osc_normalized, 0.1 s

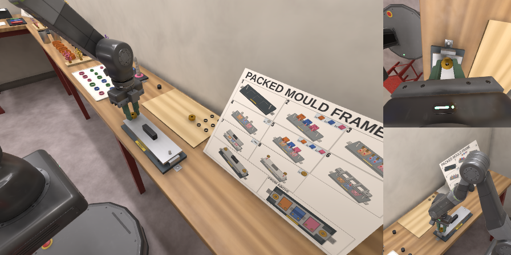R 449 5 61, 0 0 -100, 100 8 0, 27. Camera 193 -479 482, 57 44 -69, 63 -78 2

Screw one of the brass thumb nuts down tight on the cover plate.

[0.000, 0.000, 0.003, -0.001, 0.001, -0.152, 1.00]
